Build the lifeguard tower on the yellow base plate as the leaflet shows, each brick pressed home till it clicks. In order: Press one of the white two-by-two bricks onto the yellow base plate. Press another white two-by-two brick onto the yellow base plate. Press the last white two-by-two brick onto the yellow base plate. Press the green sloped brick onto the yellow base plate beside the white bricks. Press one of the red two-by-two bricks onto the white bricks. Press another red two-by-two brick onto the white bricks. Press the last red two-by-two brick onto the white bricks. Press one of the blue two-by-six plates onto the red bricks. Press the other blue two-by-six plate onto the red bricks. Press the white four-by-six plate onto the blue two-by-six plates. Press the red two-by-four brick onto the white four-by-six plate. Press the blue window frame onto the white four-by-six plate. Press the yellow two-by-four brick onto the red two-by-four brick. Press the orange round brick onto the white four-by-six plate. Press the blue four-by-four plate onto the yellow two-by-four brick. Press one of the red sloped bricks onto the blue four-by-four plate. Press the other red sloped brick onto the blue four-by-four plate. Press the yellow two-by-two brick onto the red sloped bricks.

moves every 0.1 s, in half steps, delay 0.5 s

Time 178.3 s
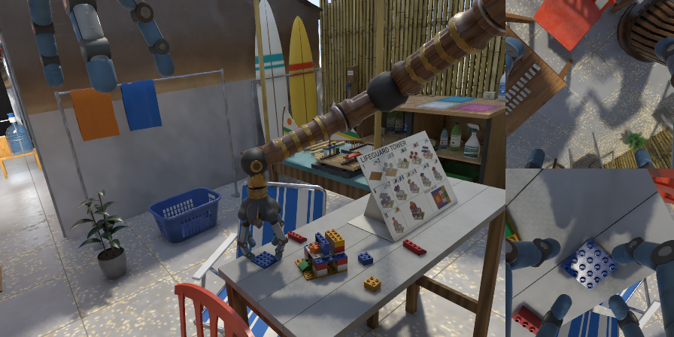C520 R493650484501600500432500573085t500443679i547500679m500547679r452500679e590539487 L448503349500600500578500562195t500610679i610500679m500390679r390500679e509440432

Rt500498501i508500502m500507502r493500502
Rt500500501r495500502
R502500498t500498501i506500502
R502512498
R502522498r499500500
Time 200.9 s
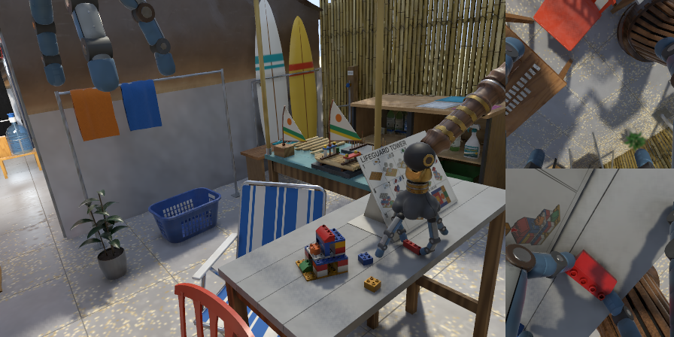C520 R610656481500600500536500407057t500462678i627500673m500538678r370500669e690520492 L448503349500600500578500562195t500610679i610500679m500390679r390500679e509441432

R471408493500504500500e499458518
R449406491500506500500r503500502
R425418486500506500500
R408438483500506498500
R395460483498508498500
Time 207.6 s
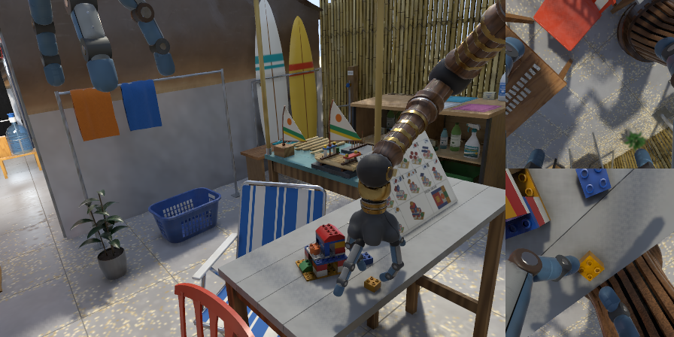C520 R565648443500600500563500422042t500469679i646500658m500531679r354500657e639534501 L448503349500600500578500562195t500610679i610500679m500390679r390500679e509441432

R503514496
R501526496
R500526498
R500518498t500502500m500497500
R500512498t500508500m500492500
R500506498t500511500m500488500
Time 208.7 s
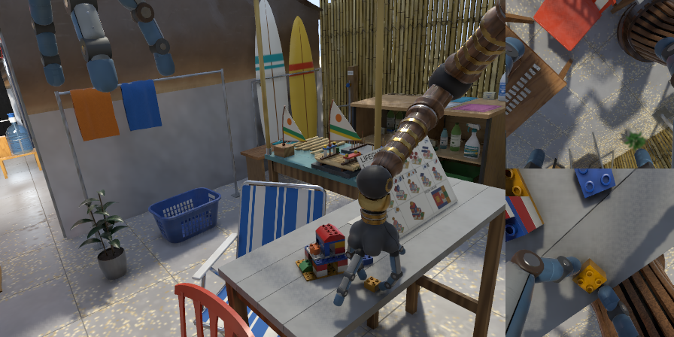C520 R565655443500600500563500422030t500475679i646500658m500525679r354500657e638537499 L448503349500600500578500562195t500610679i610500679m500390679r390500679e509441432

Ri492500506m500468477r508500506
Rt500524485i492500506m500467478r508500506
Rt500524486i492500506r508500505
Ri492500505r508500505
R500496498i492500505r508500505
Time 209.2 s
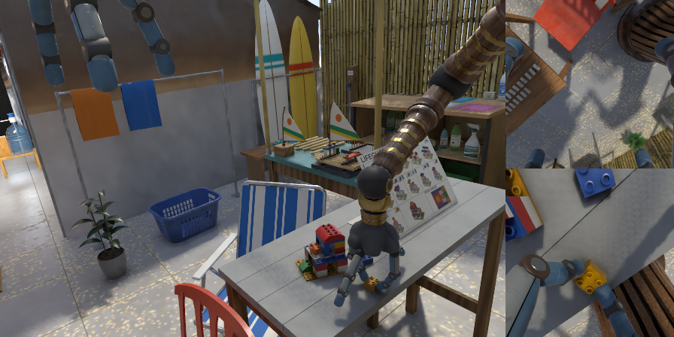C520 R565655443500600500563500422025t500477679i641500662m500522678r359500662e638537499 L448503349500600500578500562195t500610679i610500679m500390679r390500679e509441432

R500486498i492500505r508500505
R500470498i492500505m501467479r508500504
R500448498500506500500i492500504r508500504
R498430502500512500500i495500502r507500504e516478513
R494410509500518500500e520474514
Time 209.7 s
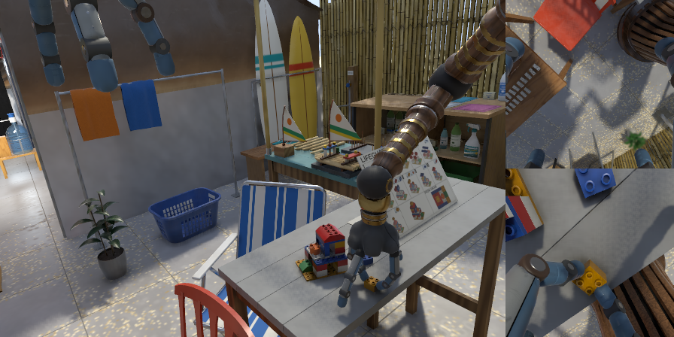C520 R565655443500600500563500422025t500478678i629500670m500522678r371500669e638537499 L448503349500600500578500562195t500610679i610500679m500390679r390500679e509441432

R487396516500524500500i496500502r504500503e519468516
R474396532500528500500e511466516
R460410550500530498500e501472514
R447442568500530498500
R439472580500528498500
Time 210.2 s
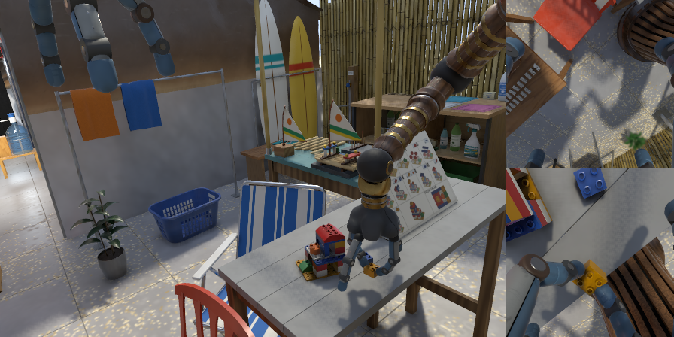C520 R564639444500600500556500417025t500478678i619500675m501522678r381500676e642532502 L448503349500600500578500562195t500610679i610500679m500390679r390500679e509441432

R441492577500522500500
R452500564500518500500
R465502545502512500500
R477504528502506502500
R487508514
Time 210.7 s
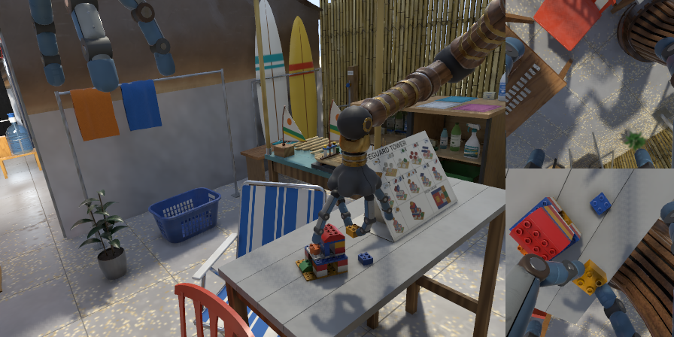C520 R552619459500600500531500405025t500478678i616500677m501522678r384500677e642525506 L448503349500600500578500562195t500610679i610500679m500390679r390500679e509441432

R497512504
R500510498
R500506500
R500502500
Rm499467479
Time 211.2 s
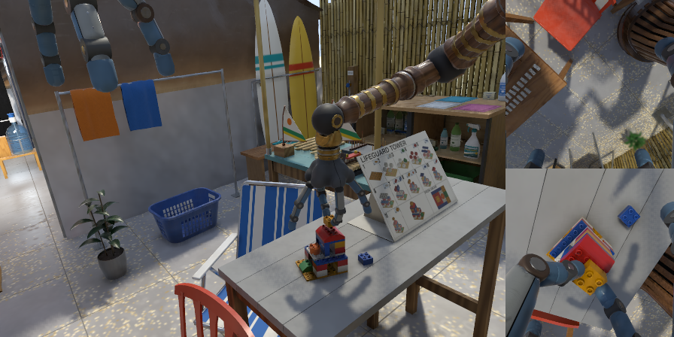C520 R543621471500600500522500402025t500478678i616500677m501522678r384500677e638525506 L448503349500600500578500562195t500610679i610500679m500390679r390500679e509440432

hold
R503500496500502500500
hold
R500498498
hold
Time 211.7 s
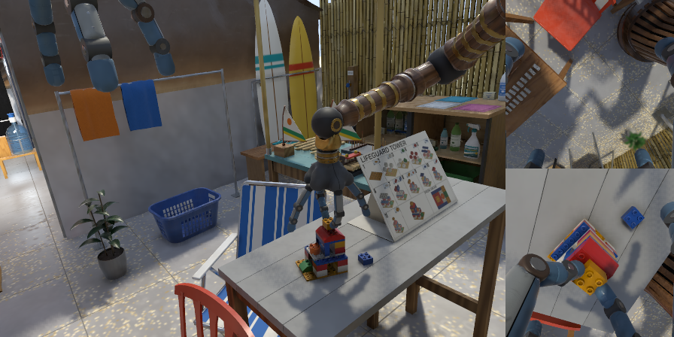C520 R543623471500600500522500402025t500478678i616500677m501522678r384500677e638526505 L448503349500600500578500562195t500610679i610500679m500390679r390500679e509440432

hold
R500500498502500500500
R500502498504500499500
R501506496
R501508496
R500510498
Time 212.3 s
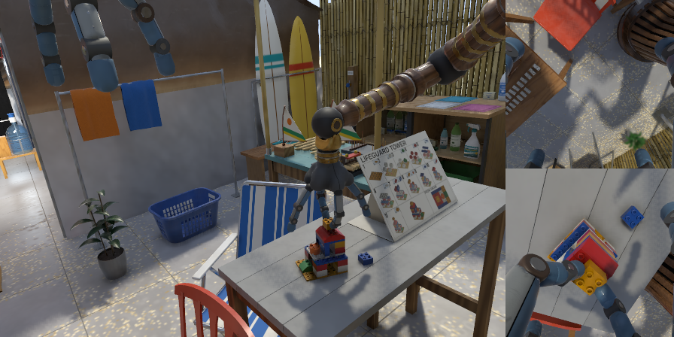C520 R543623471500600500521500402025t500478678i616500677m500522679r384500677e638526505 L448503349500600500578500562195t500610679i610500679m500390679r390500679e509440432

R500510498
R500512498
R500516498
R500514498
hold
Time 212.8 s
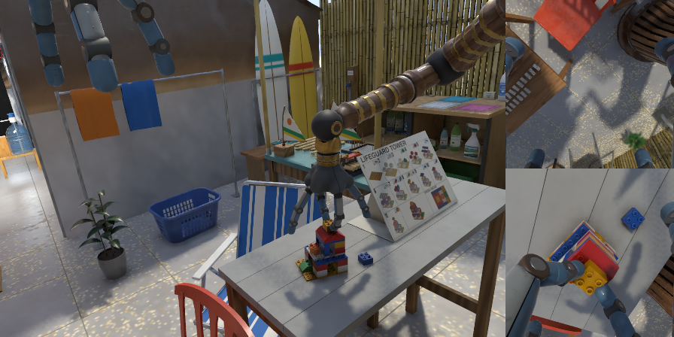C520 R543624471500600502521501402025t500478678i616500677m500522678r384500677e637527505 L448503349500600500578500562195t500610679i610500679m500390679r390500679e509440432

Rm499466478
hold
R500510498
R500504498
R500498498t500517490m500474484
R500498498t500506497m500490496
R500496498t500499500m500501500
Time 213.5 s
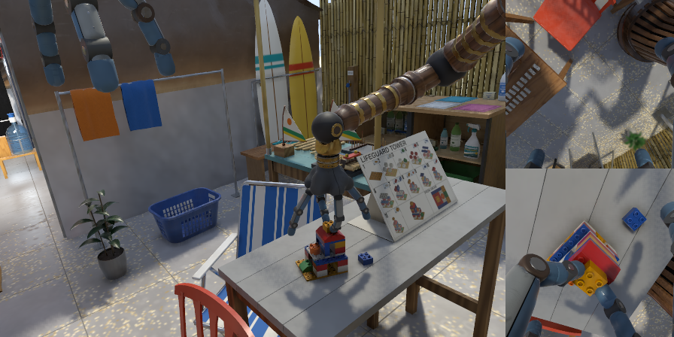C520 R543625471500600502521502402024t500478678i616500677m501522678r384500677e637527505 L448503349500600500578500562195t500610679i610500679m500390679r390500679e509441432

Rt500499500
R501496496t500499499m500501499
R501490496t500498499m500501499
R500484498t500495499i505500497m500505499r495500497
R500476498498500500500t500495500i517500491m500506500r483500491
R500464498i517500490m500505501r477500486
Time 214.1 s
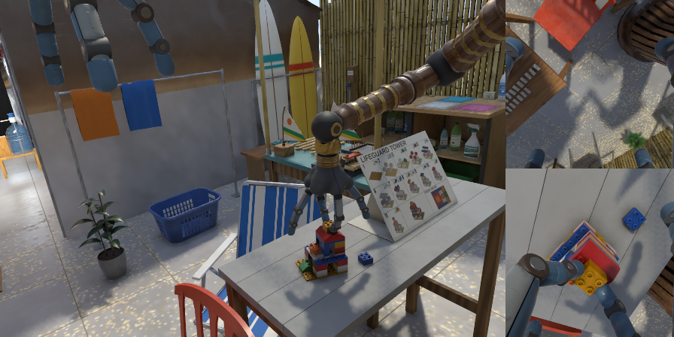C520 R543625471500600502521501402028t500476679i616500677m501524679r384500677e637527505 L448503349500600500578500562195t500610679i610500679m500390679r390500679e509441432

R503444496498500500500t500499501i516500490r480500486
R507424493t500496501i514500490m499504501r488500490
R521406484t500491501i513500490m499509500r491500492
R538402470t500486500m500514500r492500493
R562430452t500483500i504500496m500518500
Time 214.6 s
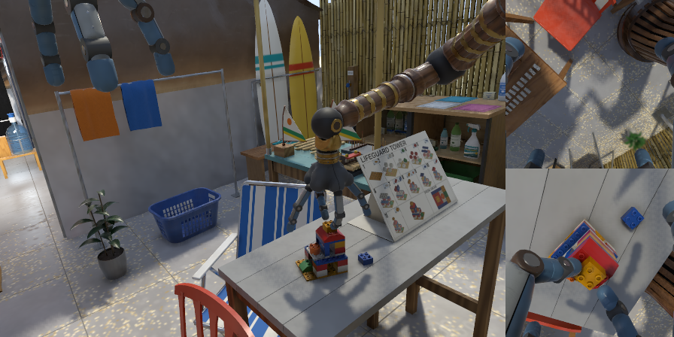C520 R543621471500600501521501402038t500471678i625500673m501529678r374500672e638525506 L448503349500600500578500562195t500610679i610500679m500390679r390500679e509440432

R578464439t500482500i504500496m500519500r493500494
R571486444t500482500m500519500
R557496456t500482500i503500497m500519500r497500497
R536500470t500482500i503500497m500519500r495500496
R522500482t500482500m500519500
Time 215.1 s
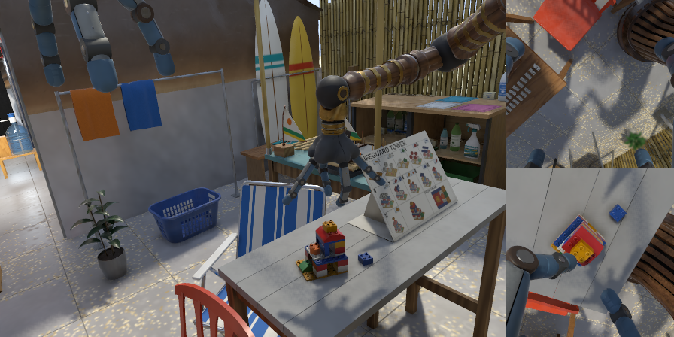C520 R549598467500600501521501402060t500459679i643500661m500540679r361500663e645516509 L448503349500600500578500562195t500610679i610500679m500390679r390500679e509440432

R508500489t500482500i503500497m500519500r495500496
R503500494500500500500t500482500m500519500r496500496
Rt500483500i503500497m500519500r498500498
Rt500481500i503500497m500519500
Rt500482499i503500497m500519499
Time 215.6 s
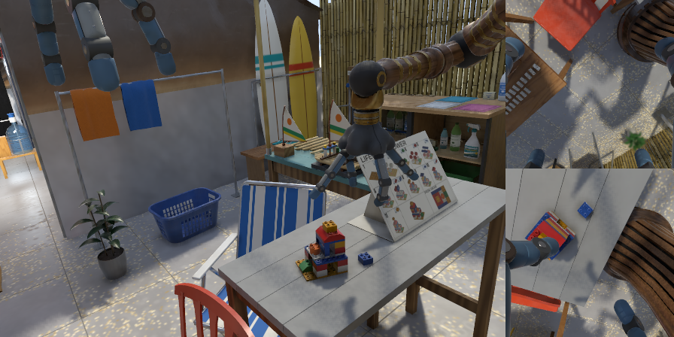C520 R565595455500600500521500402117t500431679i641500662m500568679r358500661e654516508 L448503349500600500578500562195t500610679i610500679m500390679r390500679e509441432

Rt500487500i506500494m500516499
Rt500493500
Rt500495500
Rt500496499
Rt500498500
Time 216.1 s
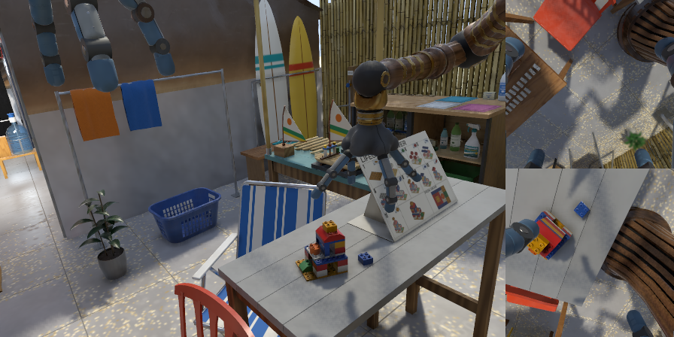C520 R565595455500600500521500402174t500403679i639500663m500597680r354500657e654516508 L448503349500600500578500562195t500610679i610500679m500390679r390500679e509441432

hold
hold
hold
hold
hold
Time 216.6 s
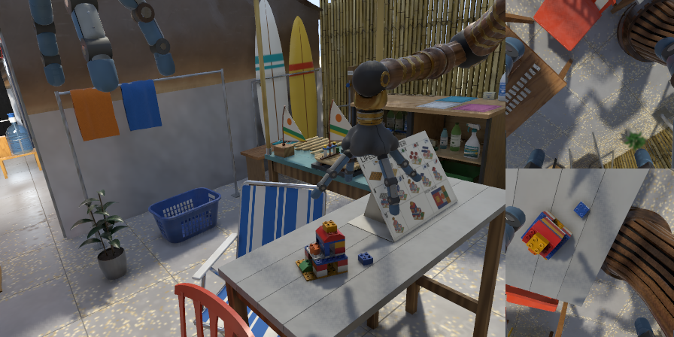C520 R565595455500600500521500402195t500390679i640500663m500610679r354500657e654516508 L448503349500600500578500562195t500610679i610500679m500390679r390500679e509441432

hold
hold
hold
hold
hold
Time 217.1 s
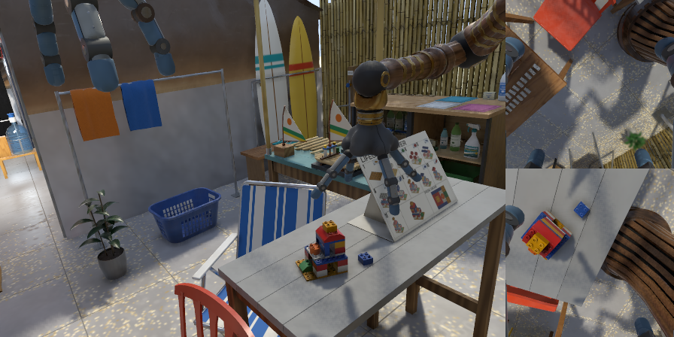C520 R565595455500600500521500402195t500390679i640500663m500610679r354500657e654516508 L448503349500600500578500562195t500610679i610500679m500390679r390500679e509441432

hold
hold
hold
hold
hold
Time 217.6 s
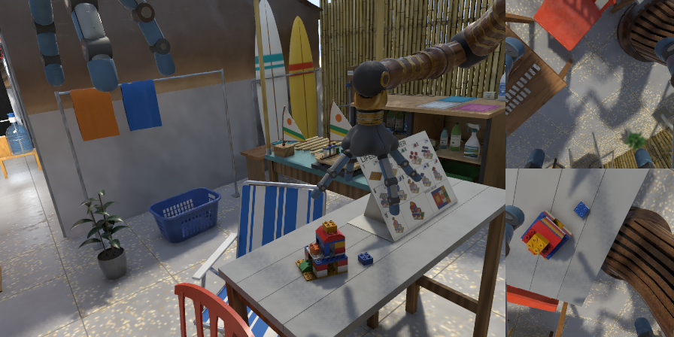C520 R565595455500600500521500402195t500390679i640500663m500610679r354500657e654516508 L448503349500600500578500562195t500610679i610500679m500390679r390500679e509441432

done
